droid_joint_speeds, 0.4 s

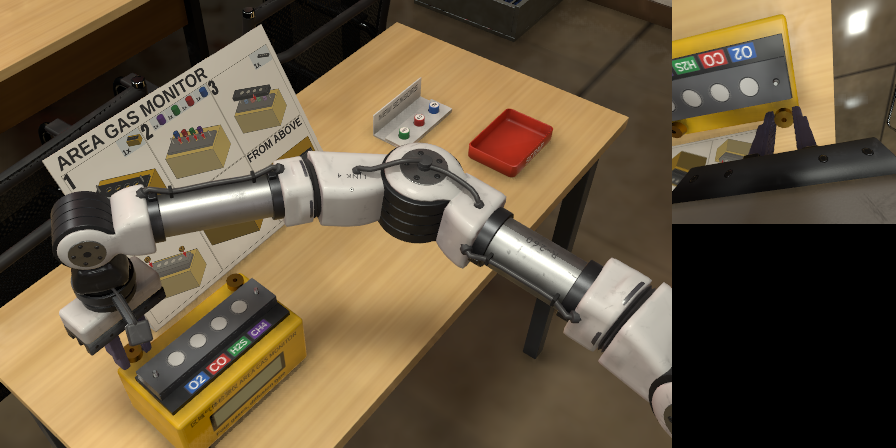R joints 7 98 -90 62 97 -92 57, 832 273 135, 1 1 -100, 2 100 1, 23. Torso joints 607. Base. Camera 276 502 925, 45 -51 -73, -77 -63 -4

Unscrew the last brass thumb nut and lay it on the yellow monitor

[0.00, -0.07, -0.02, 0.02, -0.05, 0.04, 0.07, 0.68, 0.000, 0.000, 0.000, 0.000]
